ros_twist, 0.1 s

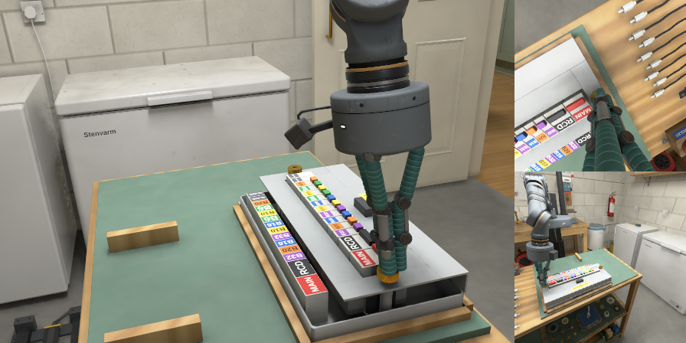R 690 -162 103, 5 -16 -99, 26 -95 17, 2. Base. Camera 435 -584 428, 22 89 -40, 96 -26 -5

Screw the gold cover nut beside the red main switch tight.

twist: {linear: {x: 0.000, y: 0.000, z: 0.000}, angular: {x: 0.00, y: 0.00, z: 0.00}}
gripper: {position: 0.000}
cmd_vel: {linear: {x: 0.000, y: 0.000}, angular: {z: 0.00}}
